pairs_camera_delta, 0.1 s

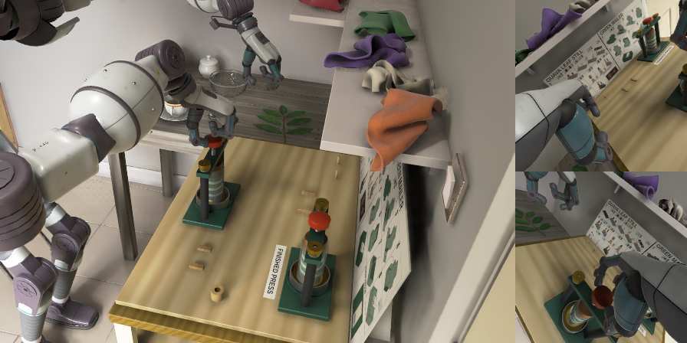R -110 -73 1161, -6 81 59, 97 -8 22, 13, tips 4 35 134, 44 80 135, 8 56 87. L 11 -252 1395, -5 82 58, -84 -35 42, 21, tips 25 -29 133, 25 -87 135, 9 -55 92. Base. Camera 841, 6 -81 -58

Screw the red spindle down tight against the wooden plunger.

R: position x=+1 y=+0 z=+0 grip=-13 thumb thumb_x=+10 thumb_y=+5 thumb_z=-2 index index_x=-7 index_y=-4 index_z=-3 middle middle_x=+0 middle_y=+0 middle_z=+0 | L: position x=+0 y=+0 z=+0 thumb thumb_x=+0 thumb_y=+0 thumb_z=+0 index index_x=+1 index_y=-1 index_z=+0 middle middle_x=+0 middle_y=+0 middle_z=+0 | base forward=+0 left=+0 turn_left=+0.0
